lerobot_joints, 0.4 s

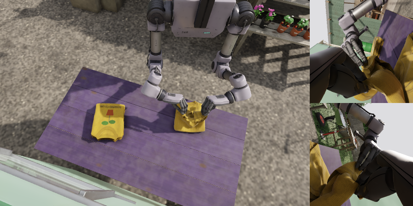R joints 9 0 127 64 -88 -82, 478 -66 144, 59 47 -66, -24 88 41, 0, tips 14 40 125, 21 53 126, 5 55 128, -11 47 122, -28 48 109. L joints 9 -4 126 61 -90 -84, 482 54 143, 60 -46 -66, 24 88 -40, 0, tips 14 -38 126, 21 -52 126, 5 -52 128, -11 -47 122, -28 -48 109. Torso joints 391. Base. Camera 885 -218 1138, -41 0 -91, -3 100 1
{"right_j1.pos": 8.8, "right_j2.pos": -0.1, "right_j3.pos": 127.0, "right_j4.pos": 64.5, "right_j5.pos": -88.4, "right_j6.pos": -82.2, "right_grip.pos": 0, "right_thumb_x.pos": 14.1, "right_thumb_y.pos": 39.8, "right_thumb_z.pos": 124.9, "right_index_x.pos": 20.9, "right_index_y.pos": 53.1, "right_index_z.pos": 126.3, "right_middle_x.pos": 5.0, "right_middle_y.pos": 54.9, "right_middle_z.pos": 127.5, "right_ring_x.pos": -10.7, "right_ring_y.pos": 46.7, "right_ring_z.pos": 121.9, "right_little_x.pos": -28.3, "right_little_y.pos": 48.1, "right_little_z.pos": 108.8, "left_j1.pos": 9.5, "left_j2.pos": -3.7, "left_j3.pos": 126.3, "left_j4.pos": 61.3, "left_j5.pos": -90.4, "left_j6.pos": -83.8, "left_grip.pos": 0, "left_thumb_x.pos": 13.7, "left_thumb_y.pos": -38.3, "left_thumb_z.pos": 125.6, "left_index_x.pos": 20.8, "left_index_y.pos": -52.1, "left_index_z.pos": 126.2, "left_middle_x.pos": 5.0, "left_middle_y.pos": -51.5, "left_middle_z.pos": 127.9, "left_ring_x.pos": -10.7, "left_ring_y.pos": -47.1, "left_ring_z.pos": 122.0, "left_little_x.pos": -28.3, "left_little_y.pos": -48.3, "left_little_z.pos": 109.4, "t1.pos": 390.6, "forward.pos": 0.0, "left.pos": 0.0, "turn_left.pos": 0.0}

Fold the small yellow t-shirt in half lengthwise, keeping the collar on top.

{"right_j1.pos": 2.6, "right_j2.pos": 0.5, "right_j3.pos": 129.5, "right_j4.pos": 65.9, "right_j5.pos": -86.5, "right_j6.pos": -87.9, "right_grip.pos": 0, "right_thumb_x.pos": 21.1, "right_thumb_y.pos": 81.5, "right_thumb_z.pos": 100.5, "right_index_x.pos": 18.8, "right_index_y.pos": 27.1, "right_index_z.pos": 113.0, "right_middle_x.pos": 5.0, "right_middle_y.pos": 38.8, "right_middle_z.pos": 119.3, "right_ring_x.pos": -11.0, "right_ring_y.pos": 47.0, "right_ring_z.pos": 121.8, "right_little_x.pos": -28.7, "right_little_y.pos": 48.0, "right_little_z.pos": 108.8, "left_j1.pos": 3.4, "left_j2.pos": -2.9, "left_j3.pos": 128.4, "left_j4.pos": 63.6, "left_j5.pos": -88.6, "left_j6.pos": -89.7, "left_grip.pos": 0, "left_thumb_x.pos": 17.6, "left_thumb_y.pos": -62.4, "left_thumb_z.pos": 116.4, "left_index_x.pos": 19.8, "left_index_y.pos": -39.0, "left_index_z.pos": 121.0, "left_middle_x.pos": 5.0, "left_middle_y.pos": -40.6, "left_middle_z.pos": 122.6, "left_ring_x.pos": -10.3, "left_ring_y.pos": -47.1, "left_ring_z.pos": 122.0, "left_little_x.pos": -28.5, "left_little_y.pos": -48.9, "left_little_z.pos": 109.4, "t1.pos": 390.6, "forward.pos": 0.0, "left.pos": 0.1, "turn_left.pos": 0.0}
